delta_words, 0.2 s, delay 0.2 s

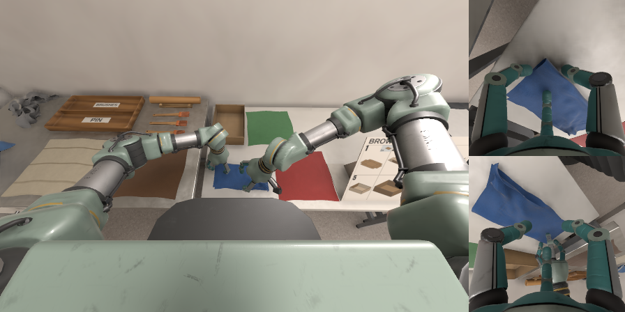R 55 581 264, -31 94 12, -94 -29 -19, 56, tips 0 -36 147, 31 18 147, -31 18 147. L -71 677 374, -1 100 0, 27 0 96, 54, tips 0 35 147, 31 -17 147, -30 -17 147. Base. Head 0 57. Camera 1495, 0 84 54, 100 0 0

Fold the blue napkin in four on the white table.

R left 20 tipaway 6 ccw 20 tipright 1 open 1t500500500i501500500m500500500 L right 0 open 1t500500500i500500500m500500500 B500500500
